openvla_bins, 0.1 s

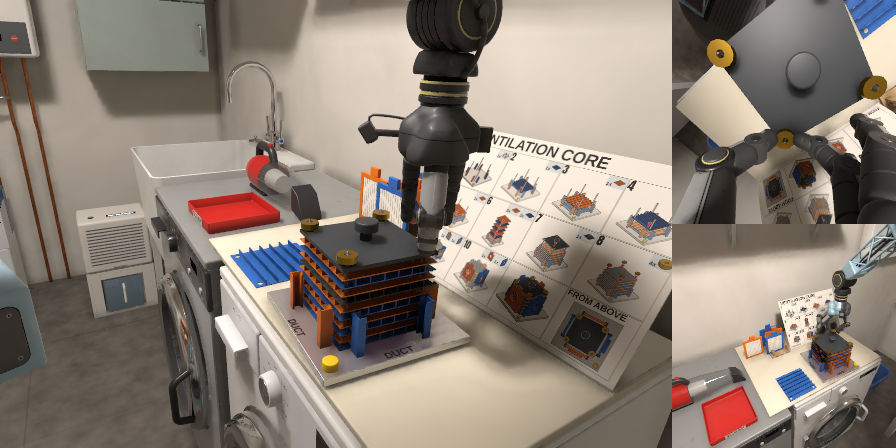R 126 15 611, -3 93 36, 19 -35 92, 18, tips 0 -20 174, 30 95 177, 0 21 177, -30 95 176. Base. Camera 402, 3 -93 -36

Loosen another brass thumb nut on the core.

127 128 128 128 128 128 6 128 128 128 128 128 128 128 128 128 128 128 128 128 128 128
